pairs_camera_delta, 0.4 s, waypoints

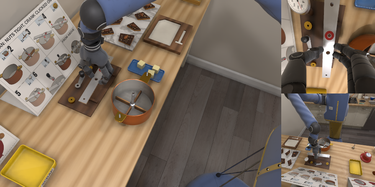R -184 -72 1005, -6 55 84, 94 33 -14, 27, tips 0 -25 175, 15 25 177, -15 25 177. Camera 901, 7 -54 -84

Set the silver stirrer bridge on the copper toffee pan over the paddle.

position x=+23 y=-11 z=-28 rotation rx=+0.1 ry=+0.0 rz=-0.2 grip=-16 thumb thumb_x=+0 thumb_y=+28 thumb_z=-13 index index_x=+0 index_y=-24 index_z=-9 middle middle_x=+0 middle_y=-24 middle_z=-9
